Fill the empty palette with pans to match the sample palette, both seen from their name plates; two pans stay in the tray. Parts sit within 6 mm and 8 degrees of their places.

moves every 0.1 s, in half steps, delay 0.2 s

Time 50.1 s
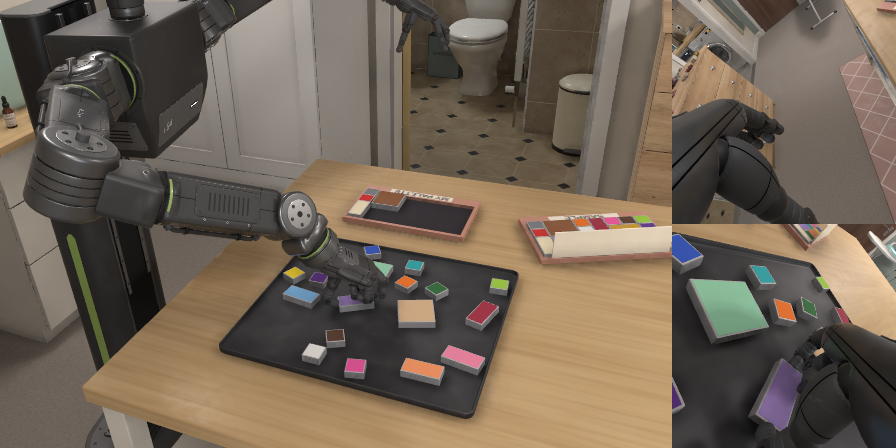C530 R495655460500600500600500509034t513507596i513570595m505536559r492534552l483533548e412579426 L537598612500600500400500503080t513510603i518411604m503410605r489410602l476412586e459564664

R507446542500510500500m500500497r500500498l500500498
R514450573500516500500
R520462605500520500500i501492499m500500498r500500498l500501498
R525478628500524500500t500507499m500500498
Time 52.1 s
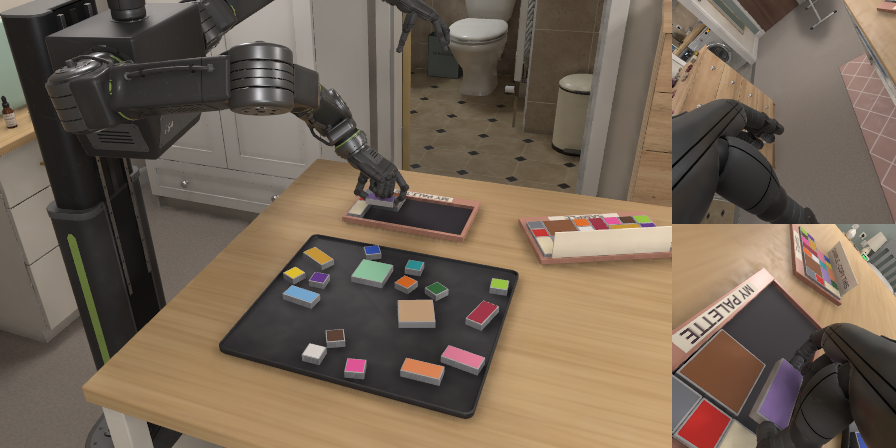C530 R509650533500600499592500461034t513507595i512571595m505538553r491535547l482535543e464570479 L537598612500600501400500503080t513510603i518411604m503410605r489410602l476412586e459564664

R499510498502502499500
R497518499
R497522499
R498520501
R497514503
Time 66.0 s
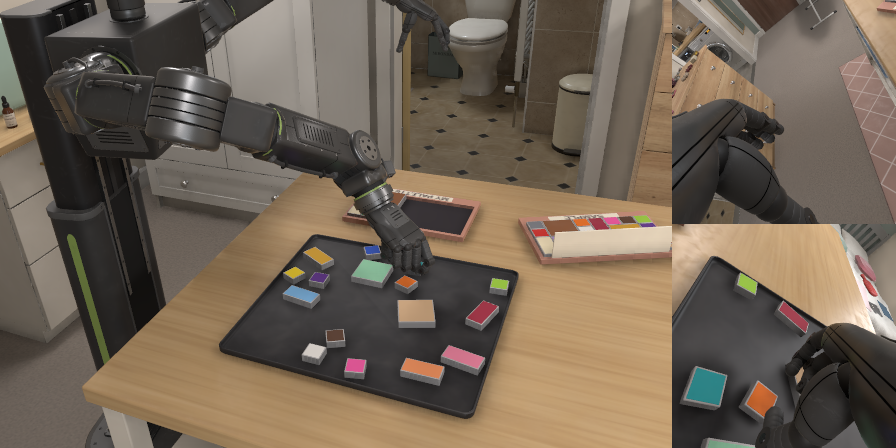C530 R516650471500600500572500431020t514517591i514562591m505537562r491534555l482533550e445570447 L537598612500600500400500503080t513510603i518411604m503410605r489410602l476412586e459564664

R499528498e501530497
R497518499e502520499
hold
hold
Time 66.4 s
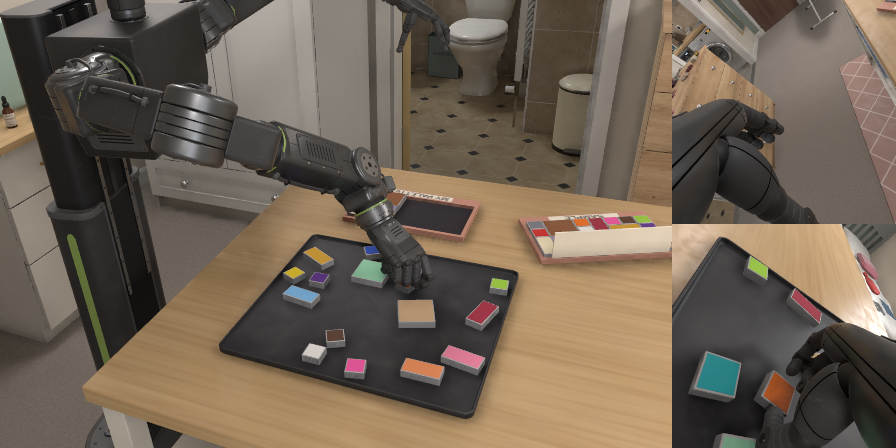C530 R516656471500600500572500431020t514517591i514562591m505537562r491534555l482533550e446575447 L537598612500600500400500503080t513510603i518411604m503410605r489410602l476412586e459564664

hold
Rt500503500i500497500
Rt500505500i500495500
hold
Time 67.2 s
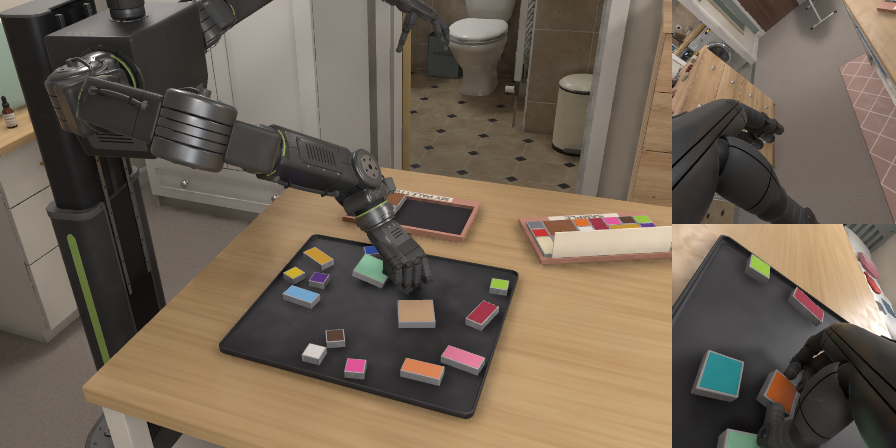C530 R516656471500600500572500431014t514520591i514557592m505537562r491534555l482533550e445575447 L537598612500600500400500503080t513510603i518411604m503410605r489410602l476412586e459564664

Rt500505498i501495497m500500497r500500498l501500498
R497502499t500506498
R497492499t500507498i501493497m500500497r500500498l501500498
R498480501m500500497r500500498l501500498
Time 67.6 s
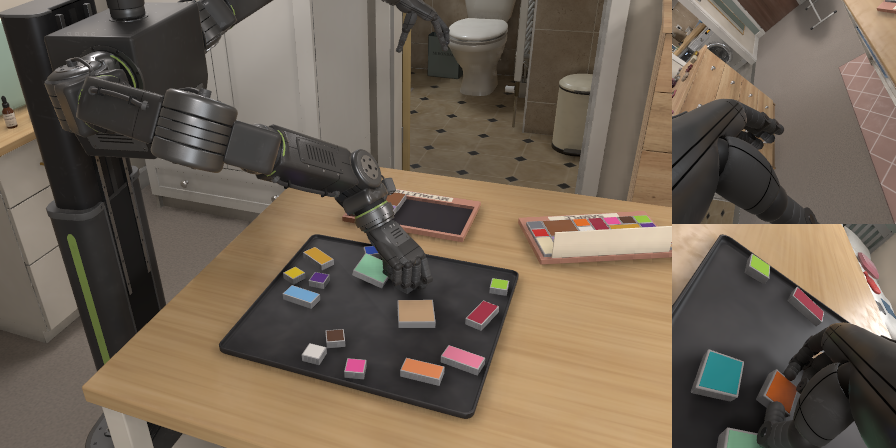C530 R516656471500600500572500431013t515521590i514557591m505537560r491534553l482533549e445575447 L537598612500600500400500503080t513510603i518411604m503410605r489410602l476412586e459564664

R499460509500498500500r500500498
R501444525500496500500m500500497r500500498l500500498
R504442555500490500500
R510448587500486500500m500500498r500500498l500500498
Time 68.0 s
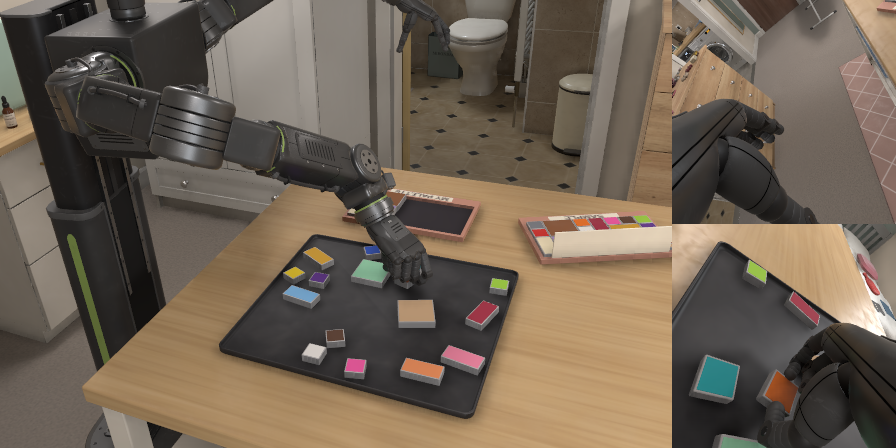C530 R516652472500600500573500432013t515521591i514557591m505537556r492534551l483533546e445573446 L538598612500600501400500503080t513510603i518411604m503410605r489410602l476412586e459564664

R514464613500484500500m500500498r500501498
R515480631500482500500
R516490640500482500500
R515496644500482500500i501493498m500501499r500501498l500501499e559500591
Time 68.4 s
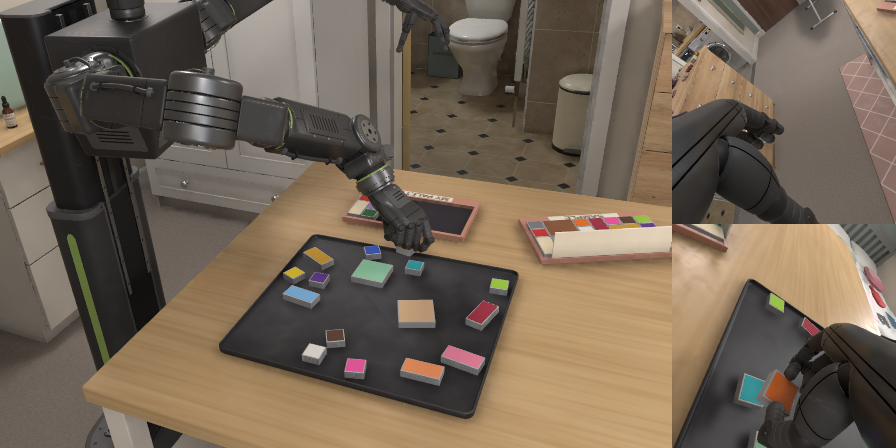C530 R518645488500600500578500437013t515521591i514557591m505537554r492535549l482533545e450570453 L538598612500600501400500503080t513510603i518411604m503410605r489410602l476412586e459564664

R516498646502482499500e558500599
R516500646502482499500e553486609
R516500646502480499500e548488615
R515500644500480500500
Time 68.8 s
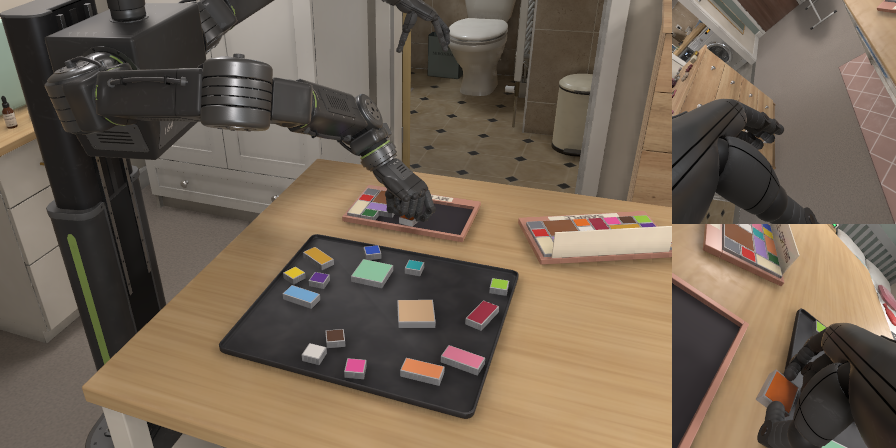C530 R521645511500600500584500445014t515521591i514557592m505538553r492536547l482534544e459569467 L538598612500600501400500503080t513510603i518411604m503410605r489410602l476412586e459564664

R515504638500482500500
R514512626502482499500
R509526598501484497500
R506536567501486497500e514544552
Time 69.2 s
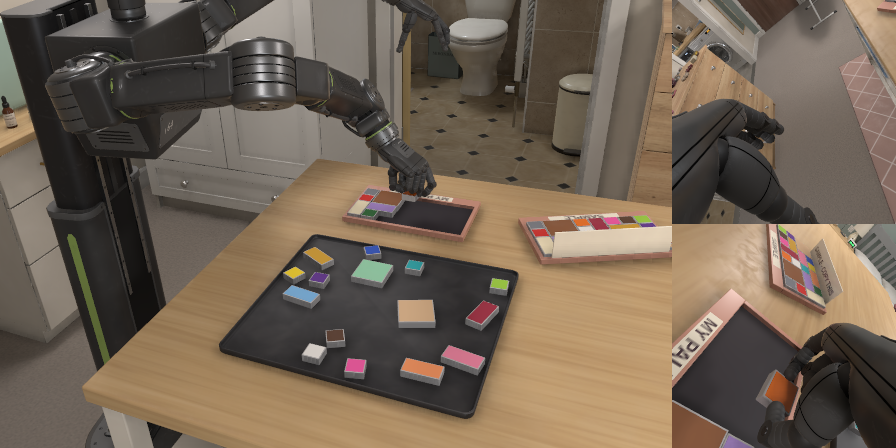C530 R524645533499600499589500454014t515521591i514557592m505538553r492536547l482534544e465570485 L538598612500600501400500503080t513510603i518411604m503410605r489410602l476412586e459564664

R501530537
hold
hold
hold
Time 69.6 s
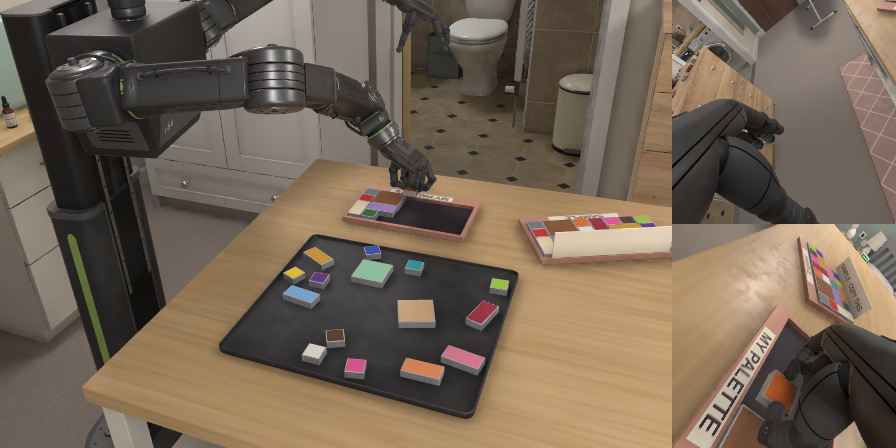C530 R525650541500600500591500459014t515521591i514557592m505538553r492536547l482534544e467575491 L538598612500600501400500503080t513510603i518411604m503410605r489410602l476412586e459563664

hold
R499508496500498500500
R498516494500496500500
R498522494
R496522495
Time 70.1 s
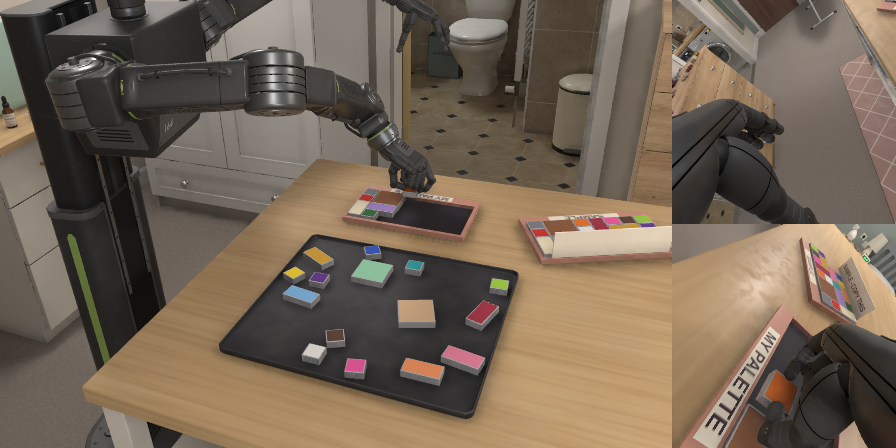C530 R525651542500600500592500460014t515521591i514557592m505538553r492536547l482534544e467576491 L537598612500600500400500503080t513510603i518411604m503410605r489410602l476412586e459563664

R494516500
R493508504
R493504504
Rt500505498i501494498l500501500
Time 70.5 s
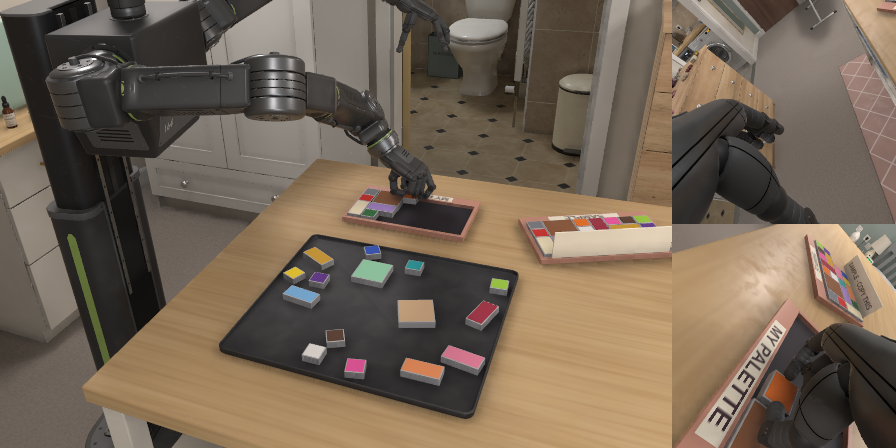C530 R525654541500600500592500461014t515521591i514557592m505538553r492536547l482534544e467578491 L538598612500600500400500503080t513510603i518411604m503410605r489410602l476412586e459563664

Rt500501499i500498499
Rt500499500i500500499l500499500
Rt500498501i500501500l500499500
Rt500497501i500502500
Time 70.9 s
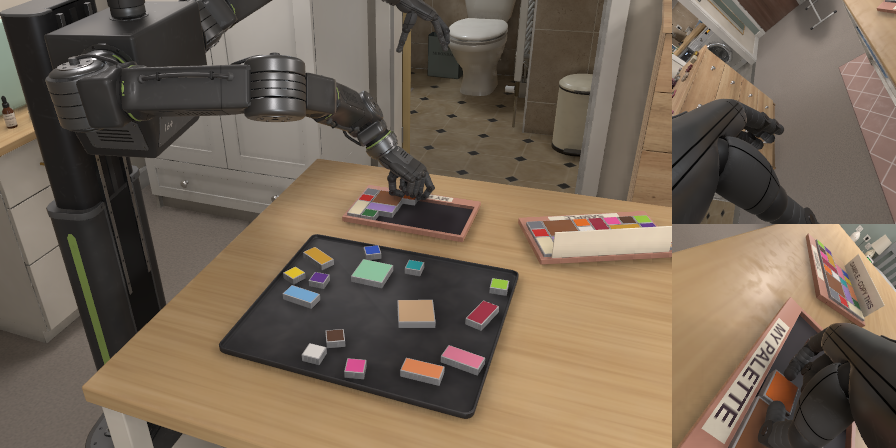C530 R524655542500600500592500461014t514522590i514557592m505538553r492536547l482535543e467578491 L537598612500600500400500503080t513510603i518411604m503410605r489410602l476412586e459563664

Rt500496501i500502500
Ri500502500
Rt500496501
hold
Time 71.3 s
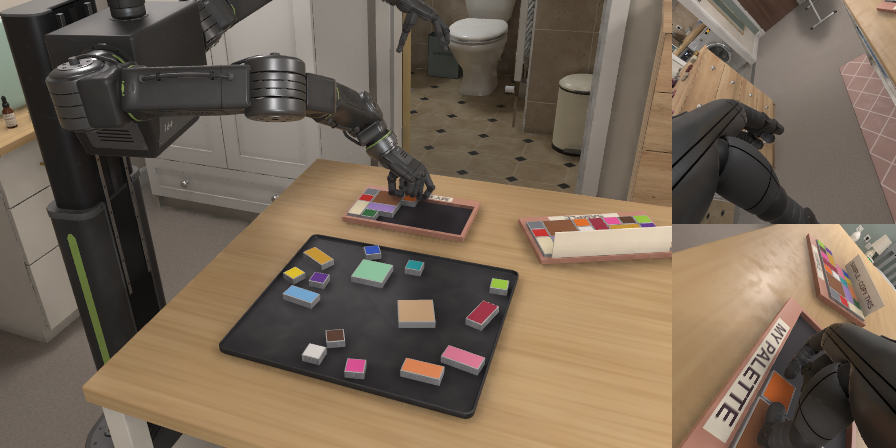C530 R524655542500600500592500461017t514519590i514559592m505538553r492536547l481533543e467578491 L537598612500600500400500503080t513510603i518411604m503410605r489410602l476412586e459563664

Rt500497501
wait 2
R497492499t500498501
R497480497
R492462488
R487450471t500501500i500502500m500499504r500498502l501500503
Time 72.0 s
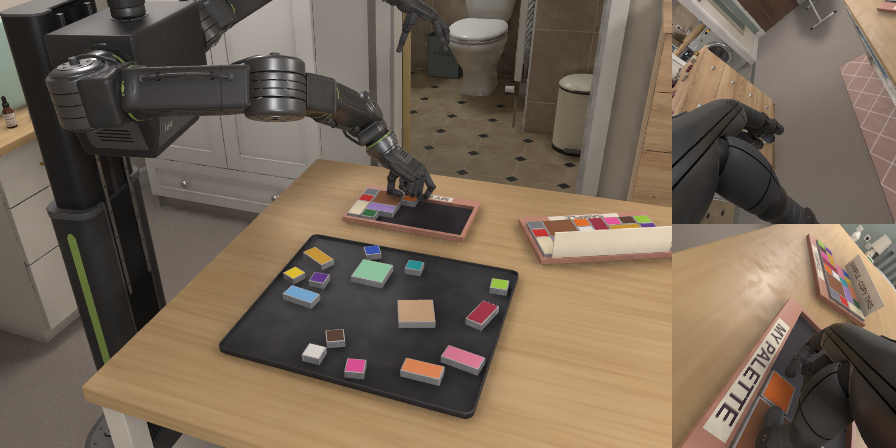C530 R524654542500600500592500461020t514516591i514560592m505538553r492536547l481533543e467577491 L537598612500600500400500503080t513510603i518411604m503410605r489410602l476412586e459563664

R475450441m500498506r500499505
R463458413m500499506r500500504l501499505
R453472389m500500505r500500503
R446484372l500500503
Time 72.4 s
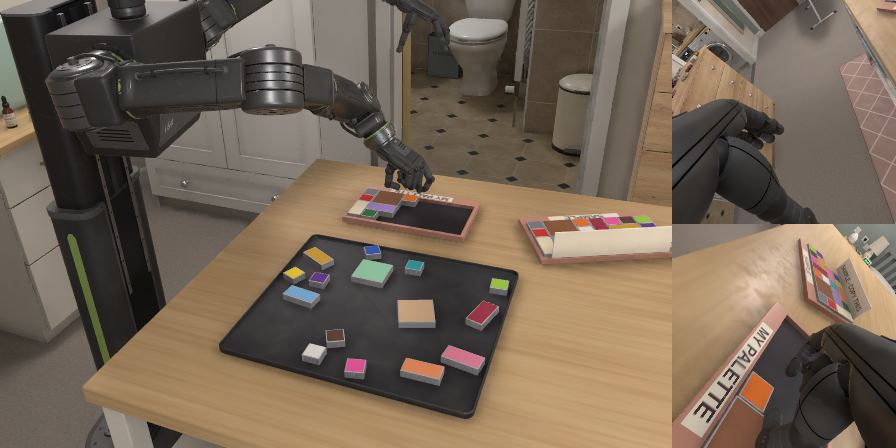C530 R522647537500600500592500461020t514516591i514562592m505536558r492534550l482533546e465571483 L538598612500600500400500503080t513510603i518411604m503410605r489410602l476412586e459563664

R444494365m500500502r500500502l500500501
R441498363r500500502l500500501
R441500361m500500501
R441500361r500500502
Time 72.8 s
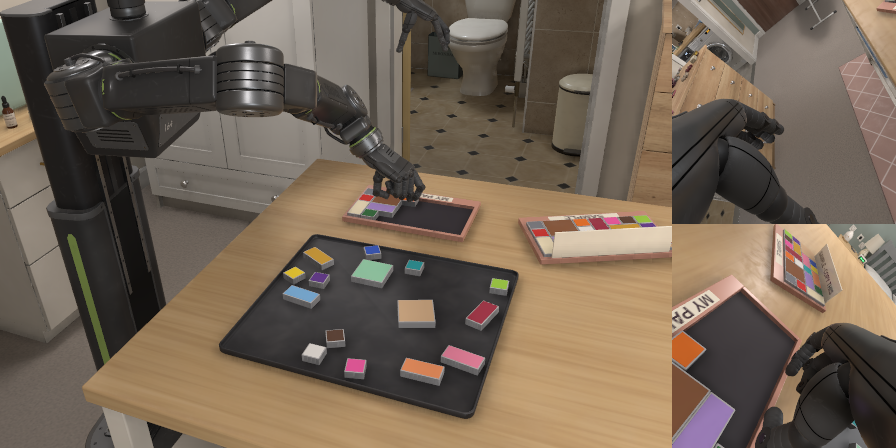C530 R514645517501600500592499461020t514517591i514562592m505536561r492534553l482533549e457567464 L537598612500600500400500503080t513510603i518411604m503410605r489410602l476412586e459563664

R441500361
R441502361e398506393
R441502361e386522395
R441500363e378538402
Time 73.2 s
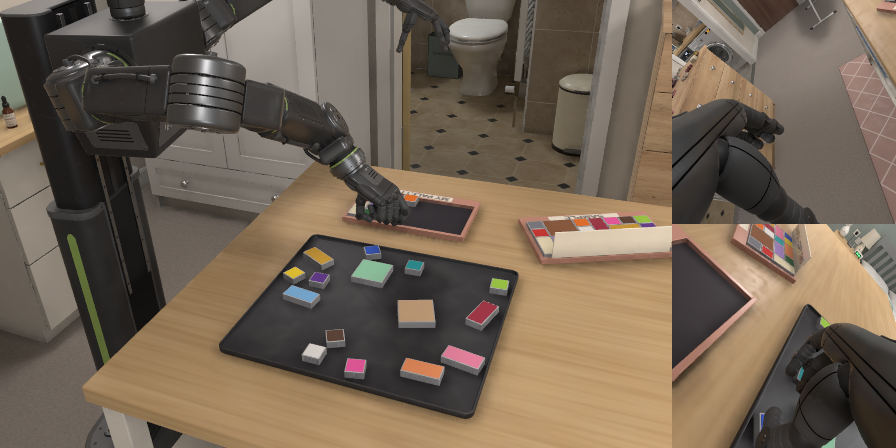C530 R506645496501600500592499461020t514517591i514562592m505537562r492534555l482533550e444566446 L537598612500600500400500503080t513510603i518411604m503410605r489410602l476412586e459563664

R441500363e370540412
R441500361e361546422
R442500361
R441500361
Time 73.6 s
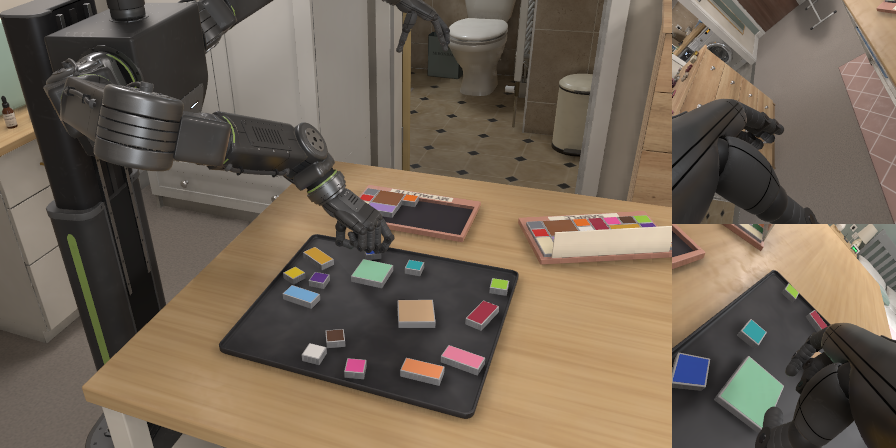C530 R497645475500600500592500461020t514517591i514562592m505537562r492534555l482533550e423572431 L537598612500600500400500503080t513510603i518411604m503410605r489410602l476412586e459564664

R441502363
R441502363e371534475
R445502368
R450504377
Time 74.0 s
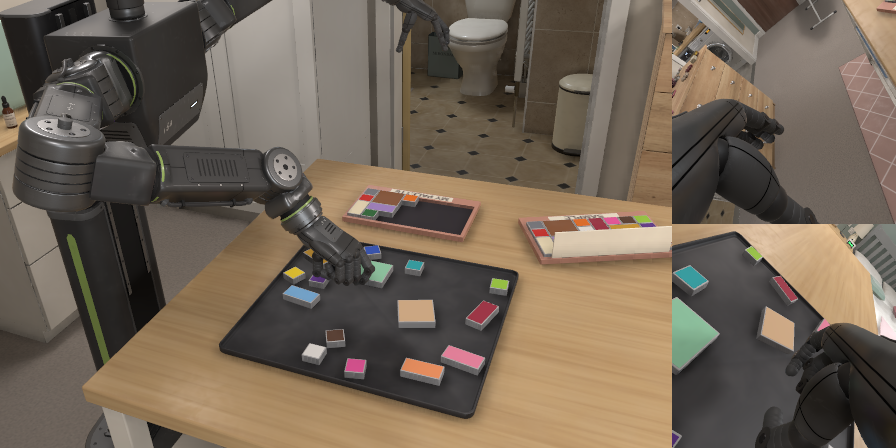C530 R488645453500600500592500461020t514517591i514562592m505537562r492534555l482533550e402577424 L537598612500600500400500503080t513510603i518411604m503410605r489410602l476412586e459564664

R459514400
R469524428
R481524458
R491516478
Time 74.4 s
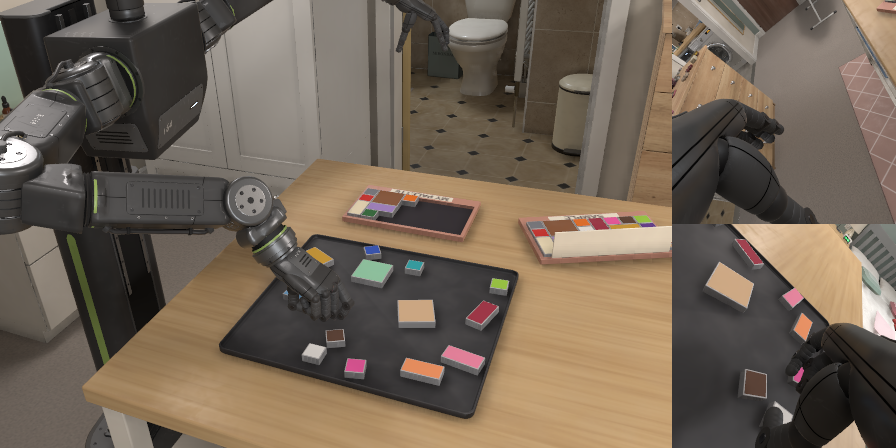C530 R481646435501600500592500461020t514517591i514562592m505537562r492534555l482533550e388581424 L537598612500600500400500503080t513510603i518411604m503410605r489410602l476412586e459564664

hold
hold
hold
hold
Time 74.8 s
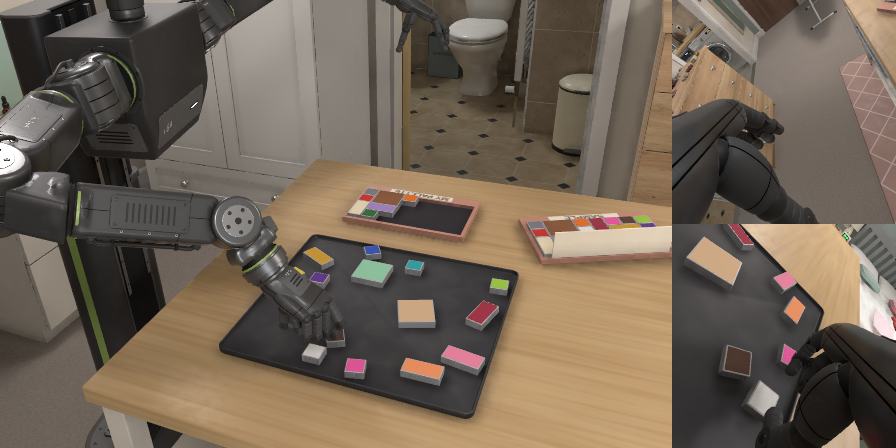C530 R479648431500600500592500461020t514517591i514562592m505537562r492534555l482533550e387581424 L537598612500600500400500503080t513510603i518411604m503410605r489410602l476412586e459564664

hold
hold
hold
R500502500
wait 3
R499522498501502502500
R501540496
R501548496
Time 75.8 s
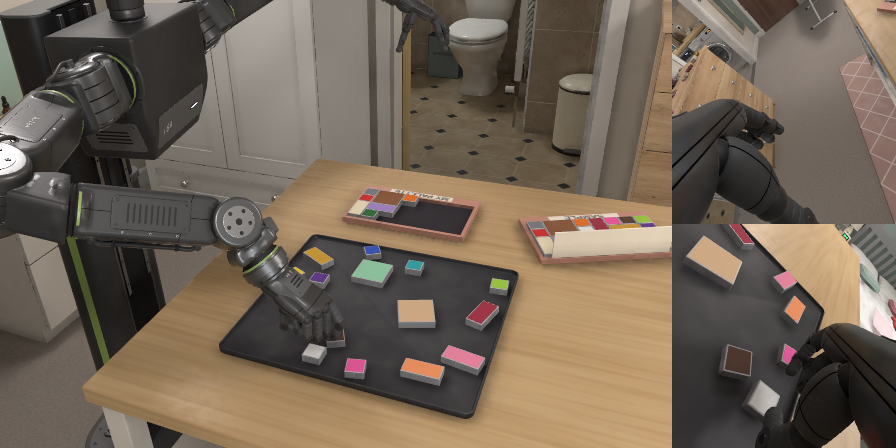C530 R479648431500600500592500461020t514517591i514562592m505537562r492534555l482533550e388581424 L537598612500600500400500503080t513510603i518411604m503410605r489410602l476412586e459564664

R499542496
R499530498
R497518499
hold
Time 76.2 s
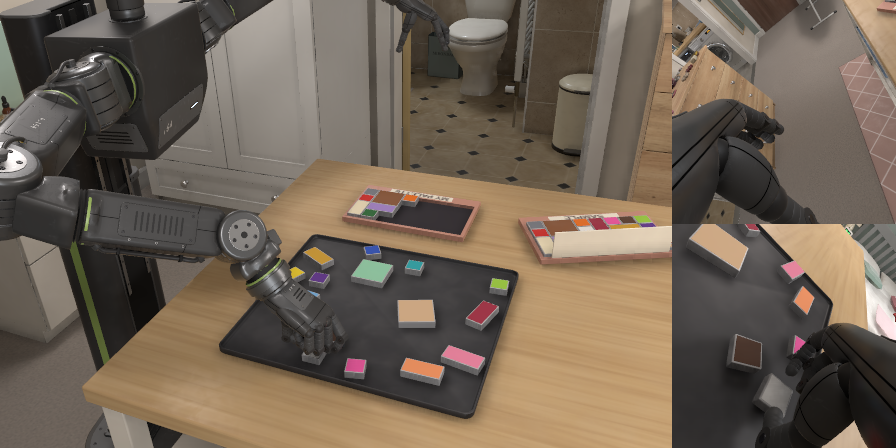C530 R479655431499600500592500460020t514517591i514562592m505537562r492534555l482533550e390582424 L537598612500600500400500503080t513510603i518411604m503410605r489410602l476412586e459564664

R499504498
hold
Rt500503500i500497500
Rt500505500i500495500
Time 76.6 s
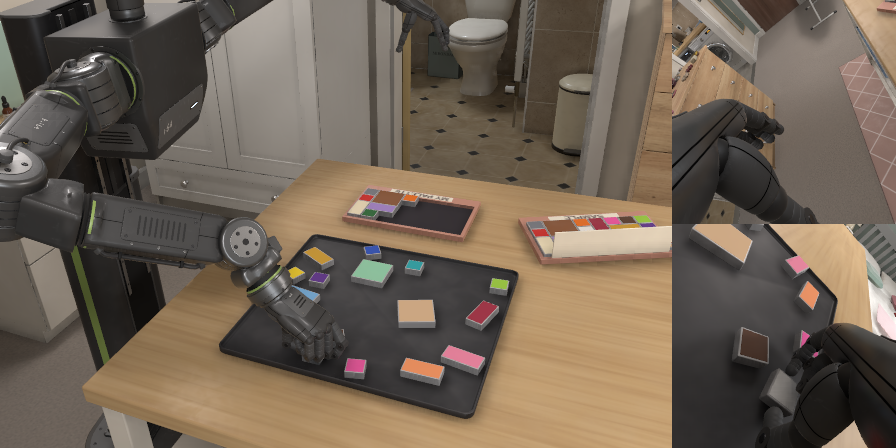C530 R479657431500600500592500460020t514517591i514562592m505537562r492534555l482533550e391582424 L537598612500600500400500503080t513510603i518411604m503410605r489410602l476412586e459564664

Ri500495500
Ri500495500
Rt500498499i500499499
Rt500501498i501497498m500500499r500500499
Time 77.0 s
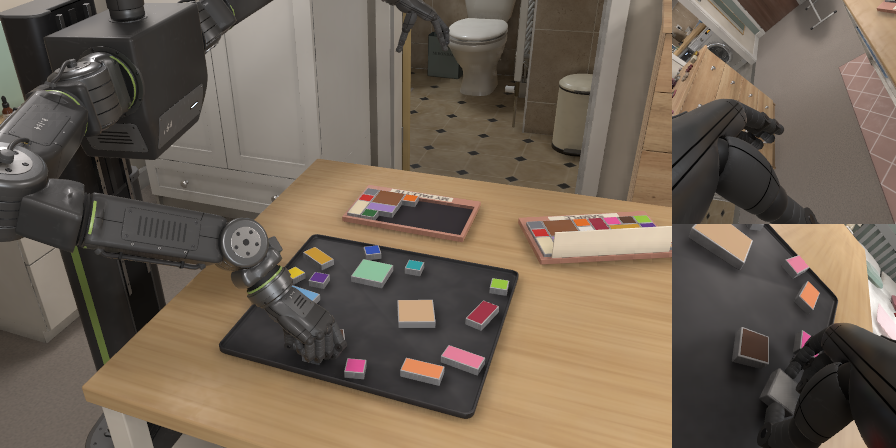C530 R479657431500600500592500460014t514521591i514558592m505537562r492534555l482533550e391582424 L537598612500600500400500503080t513510603i518411604m503410605r489410602l476412586e459564664

Rt500505498i501495498m500500497r500500497l500500498
Rt500506498i501494498l501500498
R499498498t501506498i501493498m500500497
R497488499t501507498m500500497r500500498l501501498
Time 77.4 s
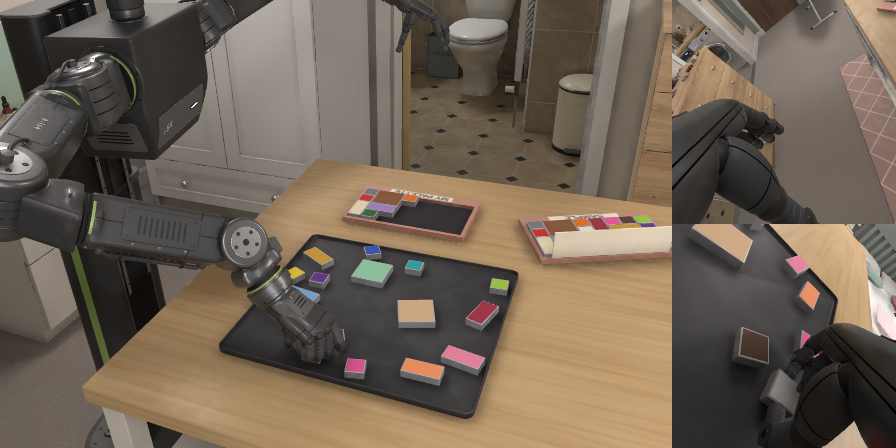C530 R479657431500600500592500460013t514521590i515557591m505537560r492534553l482533548e391582424 L537598612500600500400500503080t513510603i518411604m503410605r489410602l476412586e459564664

R498476501r500500498
R503458510m500500497r500500498l500500498
R510446526r500500498l500500498
R523444556
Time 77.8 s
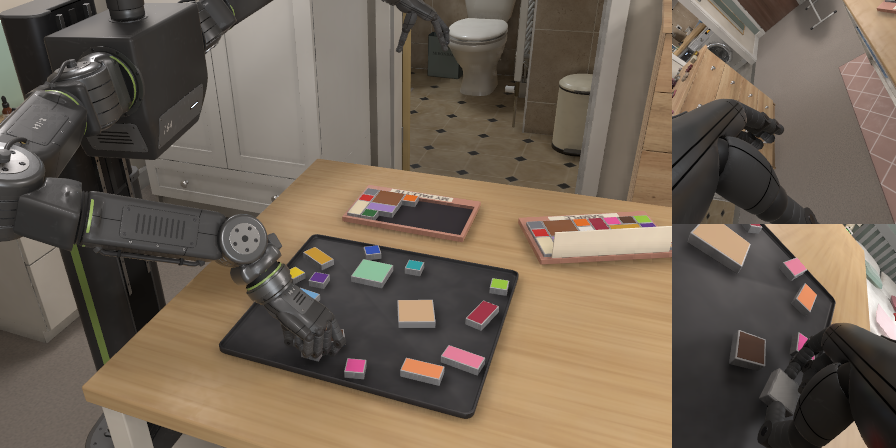C530 R479654431500600500592500460013t514521590i514557592m505537557r492534551l483533546e390582424 L537598612500600500400500503080t513510603i518411604m503410605r489410602l476412586e459564664

R535452587m500500498r500500498l500500498
R547468613
R553482630
R557492637m500501499r499501499l500501499
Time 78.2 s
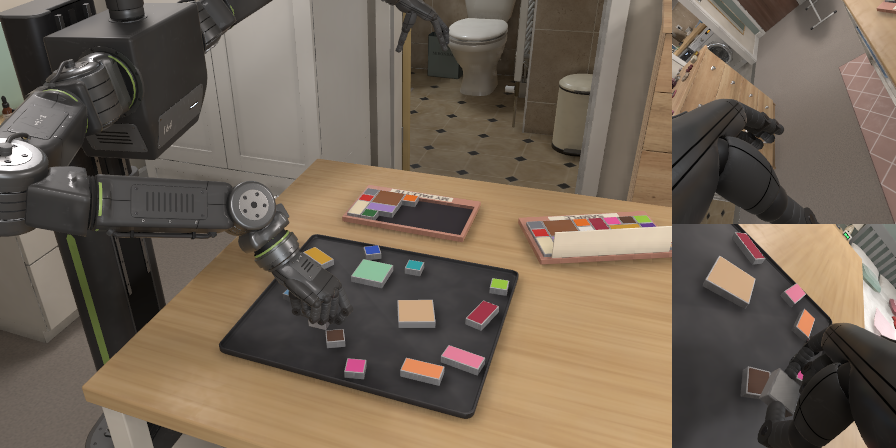C530 R484646443499600500592500460013t514521590i514557592m505537554r492534549l482533544e396580424 L537598612500600501400500503080t513510603i518411604m503410605r489410602l476412586e459564664

R556498642501500497500
R557500644
R555500644e639490556
R555500644r500501499l500501500e638496568
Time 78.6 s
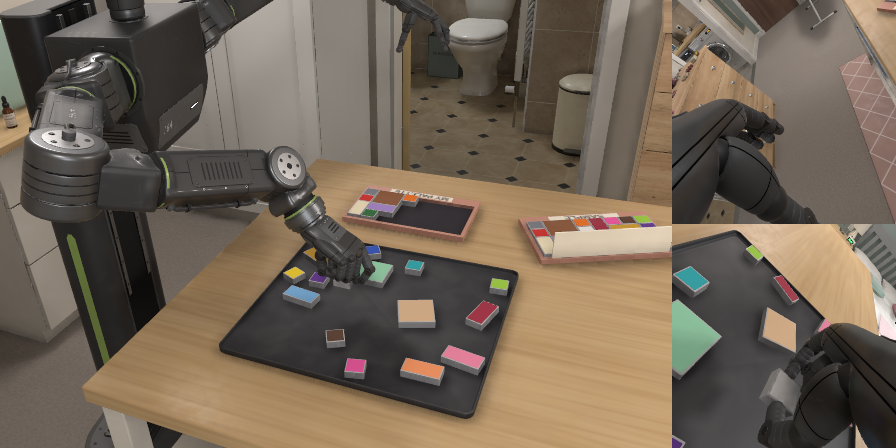C530 R493645465500600500592500460013t514521590i514557592m505538553r491535548l482534543e415579428 L537598612500600501400500503080t513510603i518411604m503410605r489410602l476412586e459564664

R557500644e635490580
R557500644e631480593
R556498646e628462611
R555498644e621454628
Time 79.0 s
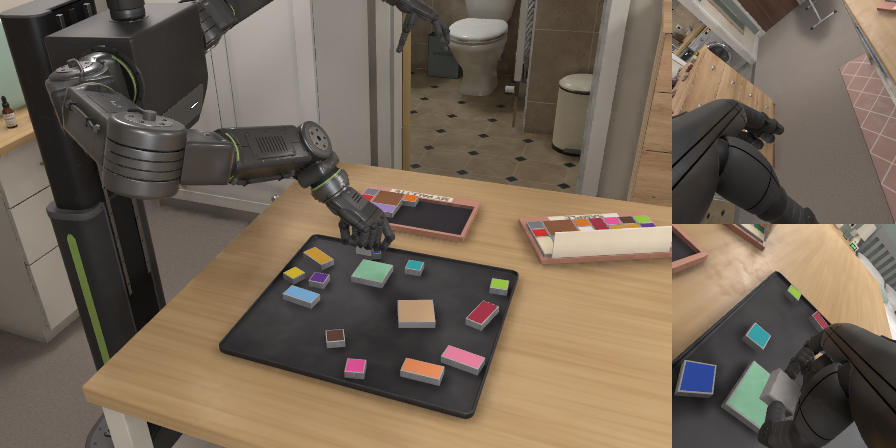C530 R503645487500600500592500460013t514521590i514557592m505538553r491536547l482535543e437577439 L538598612500600501400500503080t513510603i518411604m503410605r489410602l476412586e459564664

R555498644e606456633
R554498642e592472637
R554498640e580478643
R552502635e566492639
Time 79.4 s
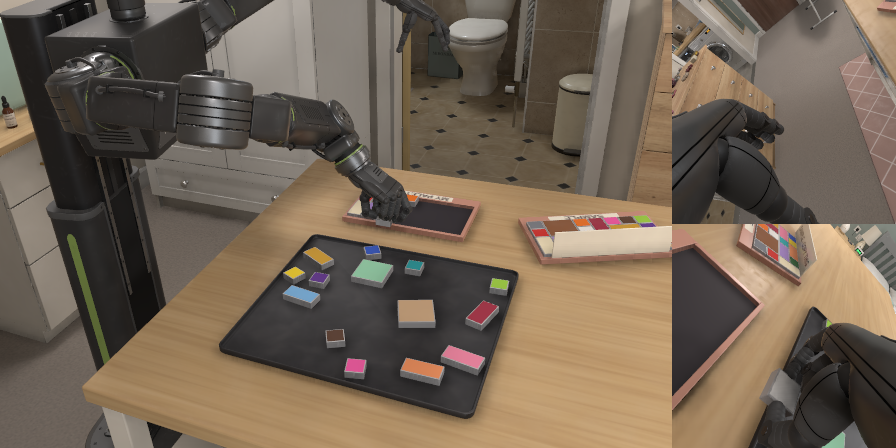C530 R512645510500600500592500460013t514521590i514557592m505538553r491536547l482535543e455571459 L538598612500600501400500503080t513510603i518411604m503410605r489410602l476412586e459564664

R547508626e552508626
R537522600e538526603
R526534570e525532576
R514530538
